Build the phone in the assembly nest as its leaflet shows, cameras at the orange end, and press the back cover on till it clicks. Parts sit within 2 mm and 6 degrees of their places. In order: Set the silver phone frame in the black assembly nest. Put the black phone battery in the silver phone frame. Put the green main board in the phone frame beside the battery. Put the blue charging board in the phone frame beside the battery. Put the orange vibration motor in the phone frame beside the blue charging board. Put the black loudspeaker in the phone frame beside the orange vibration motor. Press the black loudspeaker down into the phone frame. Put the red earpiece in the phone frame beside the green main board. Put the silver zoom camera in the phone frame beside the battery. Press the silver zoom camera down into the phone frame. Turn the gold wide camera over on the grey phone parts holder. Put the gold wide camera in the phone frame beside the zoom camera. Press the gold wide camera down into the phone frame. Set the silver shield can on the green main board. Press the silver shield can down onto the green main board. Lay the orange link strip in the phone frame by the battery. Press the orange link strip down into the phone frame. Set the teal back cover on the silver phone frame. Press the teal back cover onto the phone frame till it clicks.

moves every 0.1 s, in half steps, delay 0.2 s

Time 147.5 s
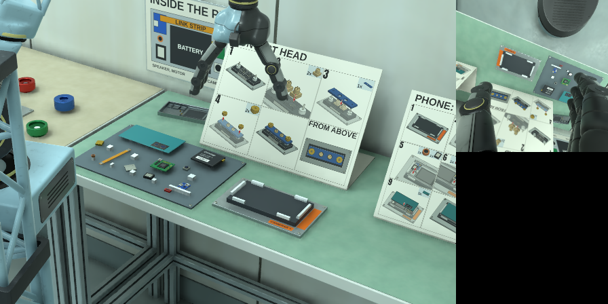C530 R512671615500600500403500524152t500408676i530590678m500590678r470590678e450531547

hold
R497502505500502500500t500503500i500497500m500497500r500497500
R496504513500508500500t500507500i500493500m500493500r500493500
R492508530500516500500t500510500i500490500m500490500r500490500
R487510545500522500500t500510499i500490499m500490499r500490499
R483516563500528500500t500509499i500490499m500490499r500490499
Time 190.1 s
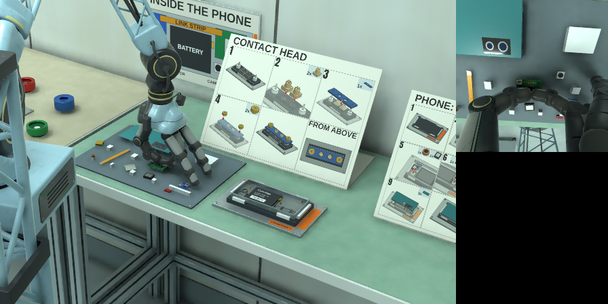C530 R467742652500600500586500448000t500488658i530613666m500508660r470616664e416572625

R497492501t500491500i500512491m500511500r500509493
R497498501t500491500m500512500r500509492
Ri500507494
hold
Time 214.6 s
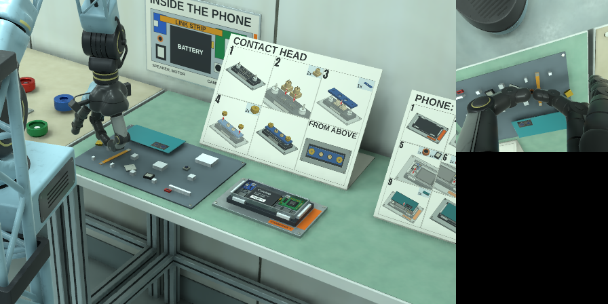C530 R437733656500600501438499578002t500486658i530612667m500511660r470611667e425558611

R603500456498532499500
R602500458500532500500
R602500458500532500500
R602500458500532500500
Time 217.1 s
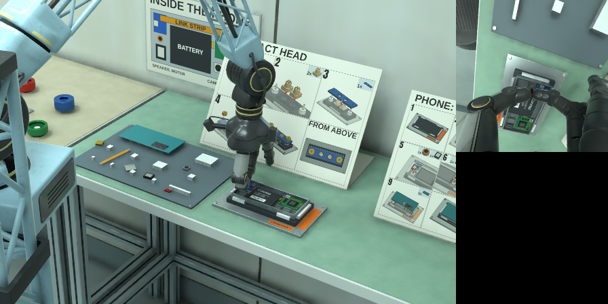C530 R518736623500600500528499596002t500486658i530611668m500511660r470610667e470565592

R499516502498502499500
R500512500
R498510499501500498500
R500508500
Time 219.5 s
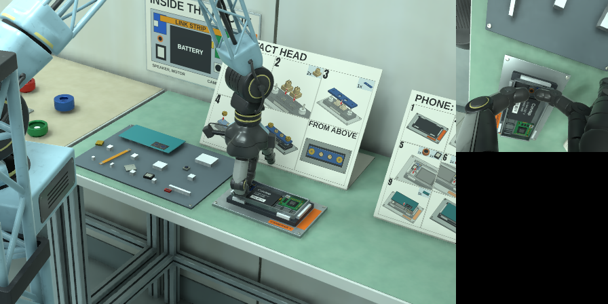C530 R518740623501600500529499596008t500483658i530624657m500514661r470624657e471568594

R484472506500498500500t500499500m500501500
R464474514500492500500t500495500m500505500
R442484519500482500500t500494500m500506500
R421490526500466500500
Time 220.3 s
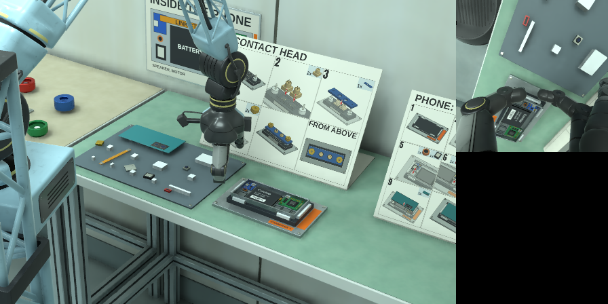C530 R501734629501600501506499600019t500478658i530624657m500520661r470624657e462560594

R407502533504432502500
R407504531504432502500
R409508532503432504500
R418512527501432503500
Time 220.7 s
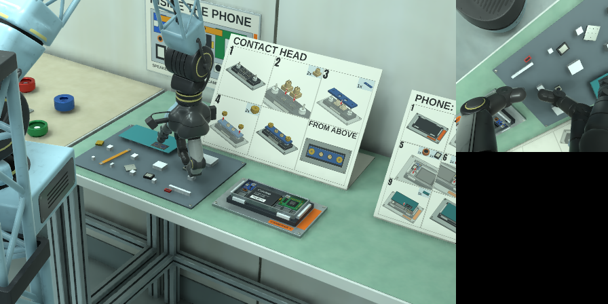C530 R482734635500600504459497591020t500477658i530624657m500520660r470624657e458558595

R433516523501434503500
R449522518501444503500
R467526513501458503500
R484520506501472503500
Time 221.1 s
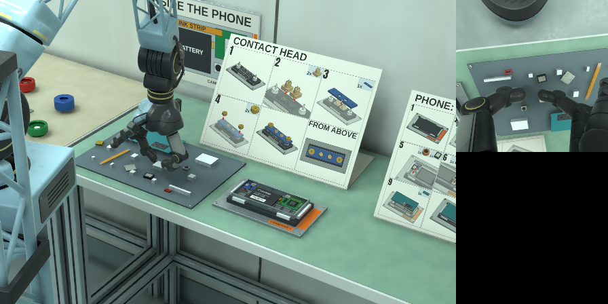C530 R464736641496600504420495560020t500477658i530624657m500520660r470624657e456559598

R494512504501486503500e511510505
R500506500501494503500
hold
hold
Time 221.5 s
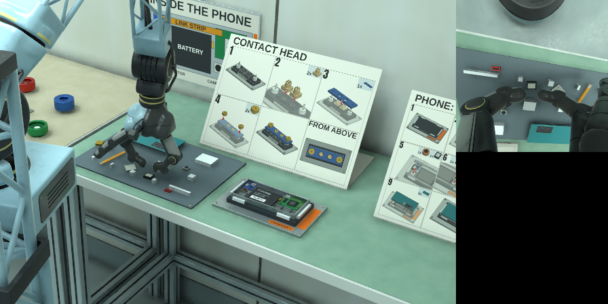C530 R460740643494600503409493541020t500477658i530624657m500520660r470624657e458563600

R500498500
hold
hold
hold
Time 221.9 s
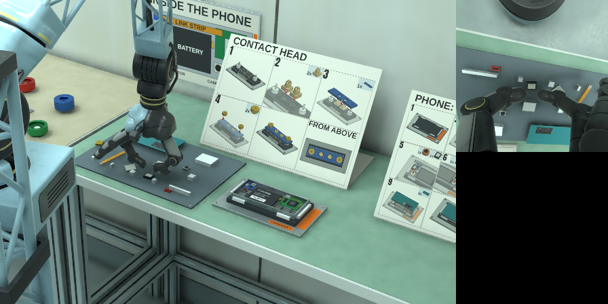C530 R460741643493600503408493540020t500477658i530624657m500520660r470624657e459563600

R500508500
R499516502
R499520502
R499516502
R498512499
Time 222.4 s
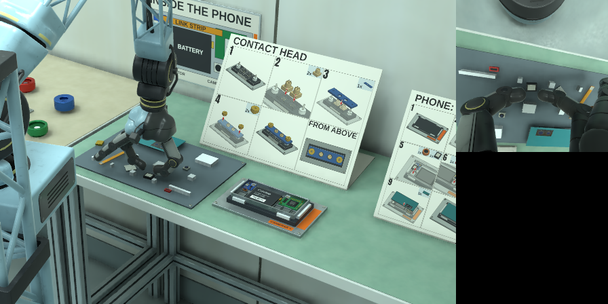C530 R460743643493600503409493540020t500477658i530624657m500520660r470624657e459564601

R500508500
R500506500
hold
hold
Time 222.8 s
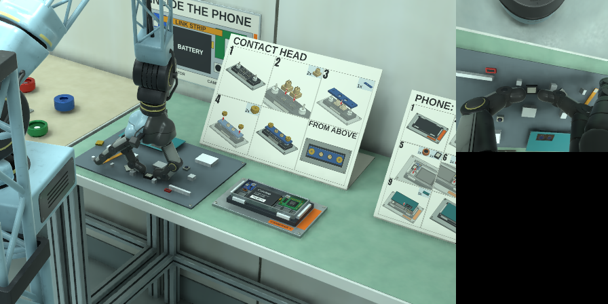C530 R460745644493600503409493540020t500477658i530624657m500520660r470624657e460566603

Rt500502499m500499500
Rt500505499m500495500
Rt500505500
Rt500504500m500495500
Rt500499500m500499500
Rt500500499i500496503m500497498r500496503
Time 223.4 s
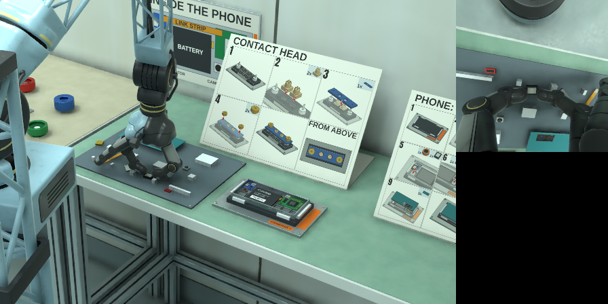C530 R460745644493600503409493540015t500480658i530624657m500518660r470624657e460567603

Ri500493506r500494505
Rt500502499i500493506m500496498r500494505
Ri500493505r500495504
Ri500493505r500494505
Ri500494504r500494505
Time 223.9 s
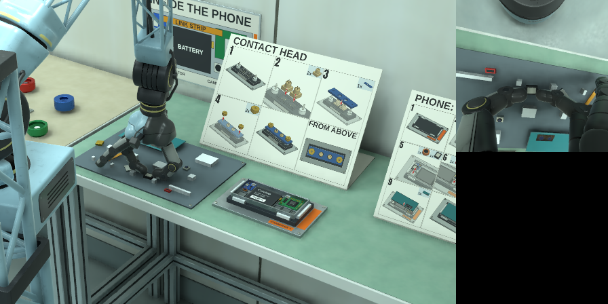C530 R460745643493600503409493540014t500479658i530619662m500517660r470619661e460567603

Rr500494504
R500496500
R500488500
R501474498
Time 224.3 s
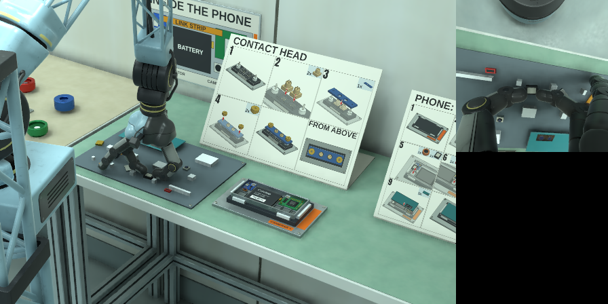C530 R460745643493600503409493540014t500479658i530612667m500517660r470613666e460567603

R506462496500502500500
R524456487499510497500
R545456480499522497500
R567464470498540499500
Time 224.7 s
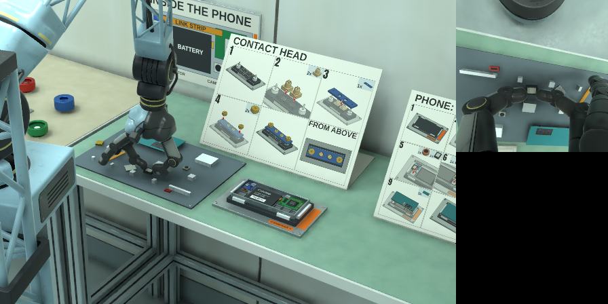C530 R460740643493600503409493540014t500479658i530611667m500517660r470611667e459563600

R584474463496556498500
R592486460495570496500
R593492458495576496500
R593498458495580497500
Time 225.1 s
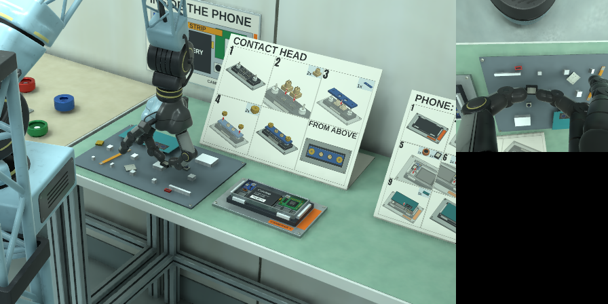C530 R471733638495600503419494558014t500479658i530611667m500517660r470611667e460557592

R596500457495580497500
R594502461493580497500
R590502461492580498500
R583506465494580499500
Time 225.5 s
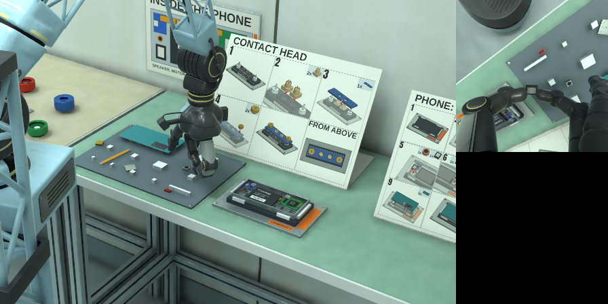C530 R493732629499600501469499595014t500479658i530611667m500517660r470611667e462557590

R573510468493578501500e508526524
R554512475493566501500
R539512483496550500500
R523512489497532501500
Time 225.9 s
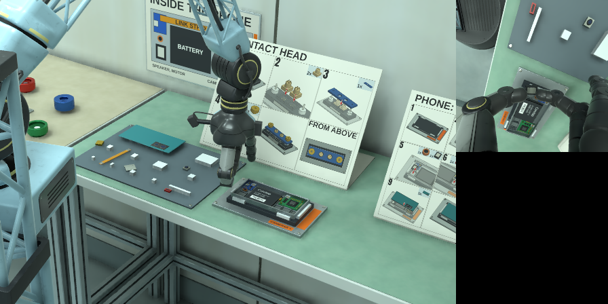C530 R510733621498600496527504596014t500479658i530611667m500517660r470611667e465562593

R511510496498518499500
hold
R498502499
hold
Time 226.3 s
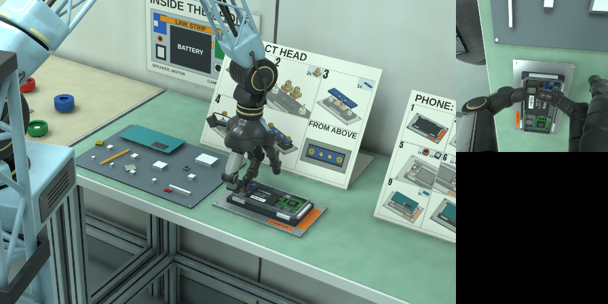C530 R516736618496600494552507585014t500479658i530611667m500517660r470611667e467566596

hold
hold
hold
hold
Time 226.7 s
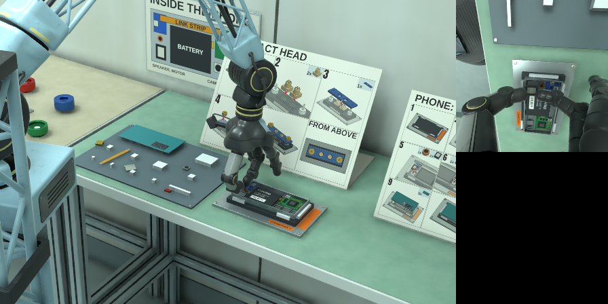C530 R516736618497600494552507585014t500479658i530611667m500517660r470611667e466566597

R502506501498500504500
R503512504497500505500
R502516501497500505500
R502512501
R500508500499500502500
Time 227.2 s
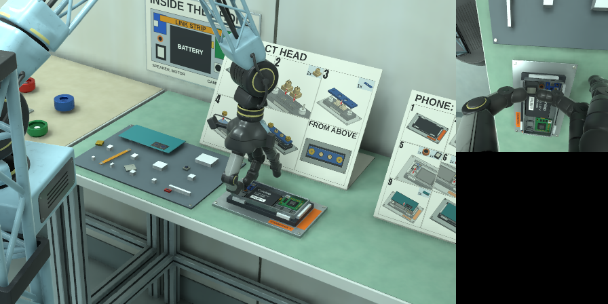C530 R516737618495600493552509585014t500479658i530611667m500517660r470611667e468568598

R500506500
hold
R500502500t500502499i500499501m500498499
Rt500501500i500499500m500499500
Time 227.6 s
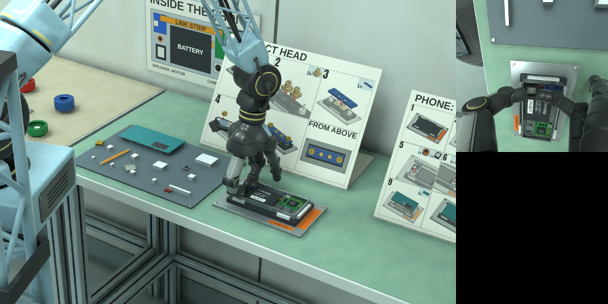C530 R516739619493599492552510585014t500479658i530611667m500517660r470611667e469570598

Rt500499500i500501500m500501500
Ri500501499
Rt500498500m500502500
Rt500498500i500504497m500503500r500505497
Rt500499500i500509494r500509494
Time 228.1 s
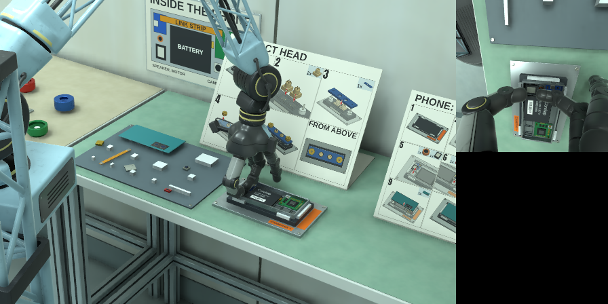C530 R516740619493599492552510585015t500479658i530612667m500518660r470611667e469570598

Ri500510493r500510493
Ri500507494r500508493
Ri500504496r500506495
Ri500503497
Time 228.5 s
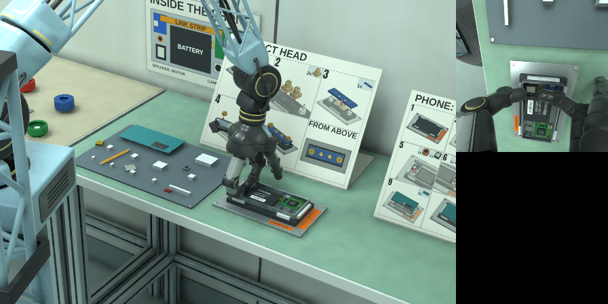C530 R516740619493599492552510585019t500478658i530620661m500520660r470618662e469570598

Ri500503497
Ri500503497
Ri500503497
Ri500503497
Ri500503497
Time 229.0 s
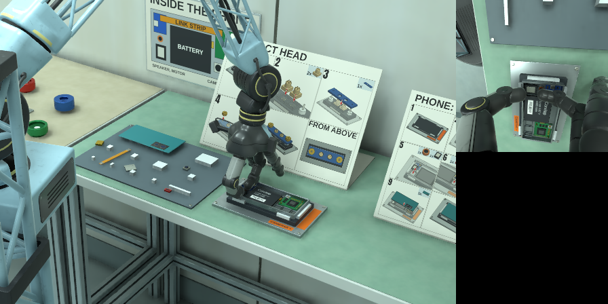C530 R516740619493599492552510585020t500477658i530618663m500520660r470625657e469570598

Ri500503497
hold
R498496499
R498492499
R493488492
R488486483497500501500
R485492480491500505500
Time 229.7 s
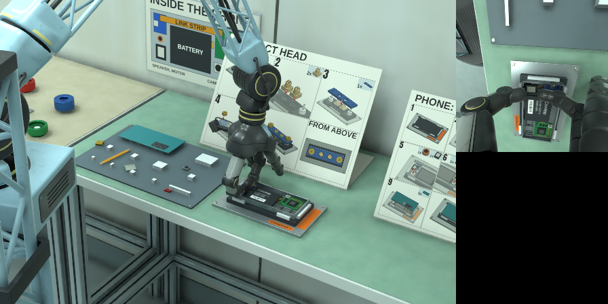C530 R516739619493599492552510585020t500477658i530616665m500520660r470625657e469569598

R484498481483500507500
R488506488483500507500
R495506493487500505500
R499512497
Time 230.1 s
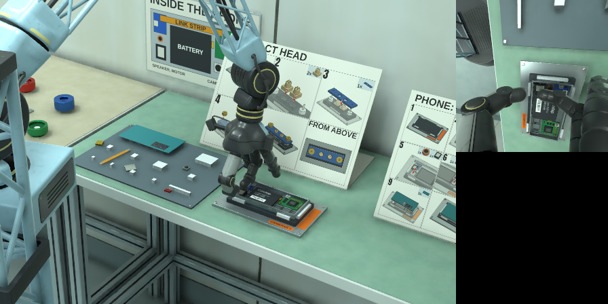C530 R514737615491599488552514584020t500477658i530616665m500520660r470624657e466569600

R500516500
R500518500i500506495
R500518500i500507494
R498516499i500507494
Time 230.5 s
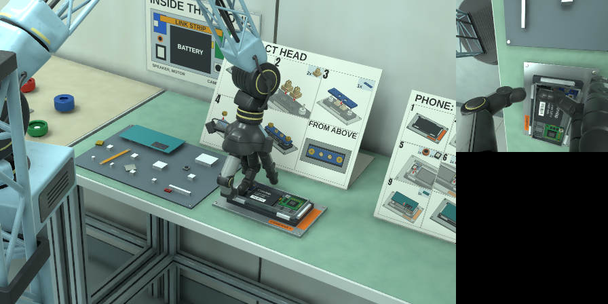C530 R513739614489598482551522583019t500477658i530616664m500520660r470624657e466571603

Ri500506494m500503504
Ri500507493m500505505
Ri500505495m500505506
Ri500503497m500506507
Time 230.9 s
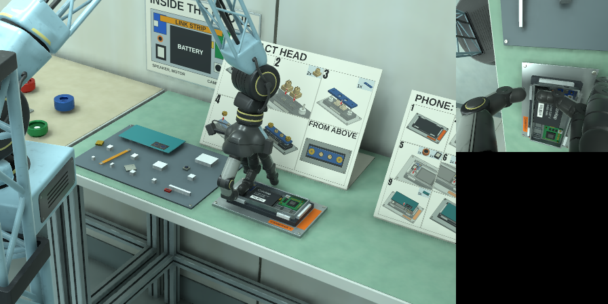C530 R513740614489598482551521583016t500477658i530620661m500517656r470624657e466572603

hold
Rm500507507
Ri500503497m500507507
Ri500501499m500508508
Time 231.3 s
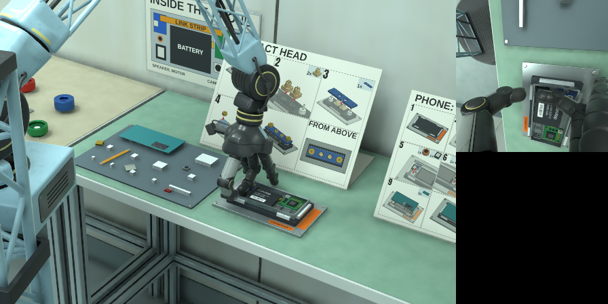C530 R513740614489598482551521583017t500477658i530620661m500518657r470624657e466572603

Ri500504497
Ri500505496m500509508
R497510496m500510508
R497504496i500505495
R497494496i500502498m500511508
R496484500
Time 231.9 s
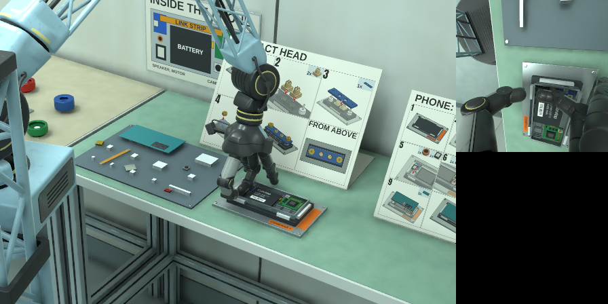C530 R513739614489598482551521583017t500477658i530623659m500518659r470624657e466572603

R481476507500490500500m500509504
R465474512501478498500t500502500m500498499
R445478518501460494500t500502499i500498501m500489493r500499501
R432488523503446490500t500502499i500494505m500487493r500496503
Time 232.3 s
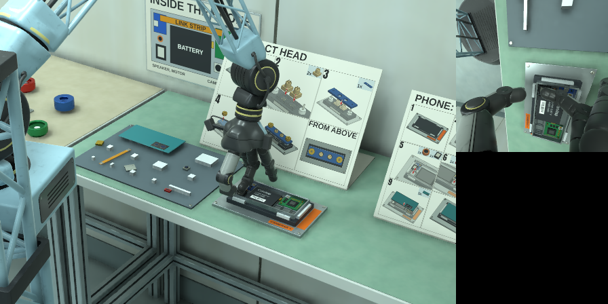C530 R511736614489598481549522584027t500477658i530625657m500527666r470624657e464569602

R423494525506434487500t500502500i500501500m500513499r500500499
R423498523508426488500m500514499r500501499
R425500522510422489500m500510500
R427502523513422491500m500497498
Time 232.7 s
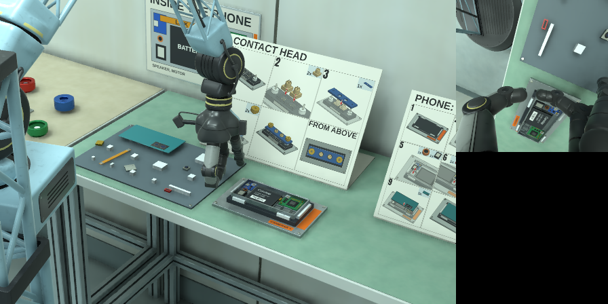C530 R499733619502598483517517597016t500479657i530622659m500519660r470621660e452562603

R425506522514422493500m500491500
R431510520513422495500m500489500
R439518517512422497500i500499501m500499499
R452522512514426498500t500502499i500495505m500500498r500495504
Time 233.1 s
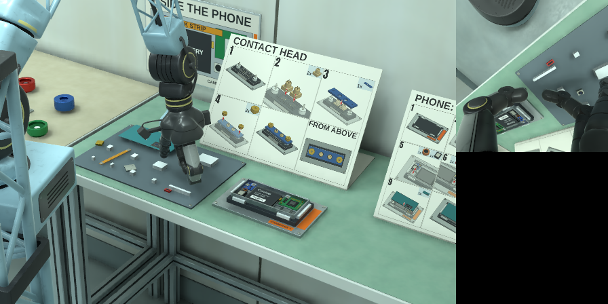C530 R484734623515599496462509592023t500480658i530625657m500527660r470625657e442556603

R468524507513436502500t500499500i500501500m500497500r500500499
R482524505510450503500t500498500i500500499m500497500r500500499
R495520502508468502500t500498500i500499501m500497500r500498502
R498512499505484503500t500500501i500501499m500499500r500502499
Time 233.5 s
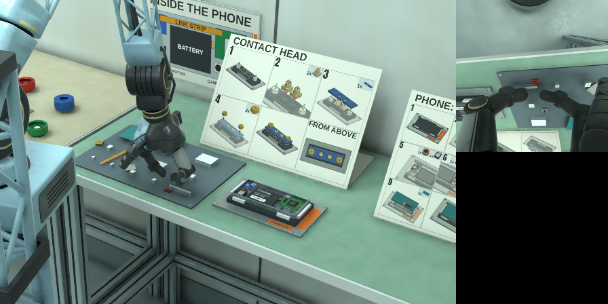C530 R473738627514598513421503561018t500481657i530623659m500523659r470622659e443556603

R501504498502494501500t500499500
Rt500501499i500502498m500498499r500499501
Rt500501500i500503497m500499501r500501499
Rt500501500m500499500
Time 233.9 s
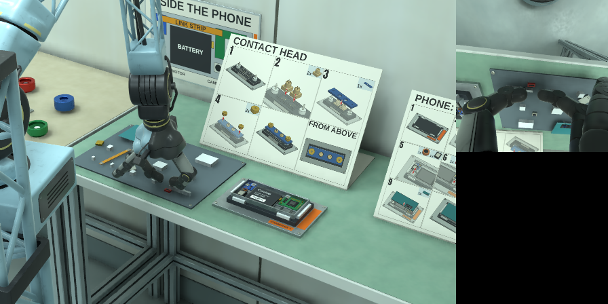C530 R472740627510598518412500547017t500479658i530622660m500520660r470624658e448558602

Rt500501499i500501499m500498499r500497503
Rt500501500i500504496m500499500r500501499
Ri500503497m500498499r500499501
Rt500501500i500501499m500498500r500498502
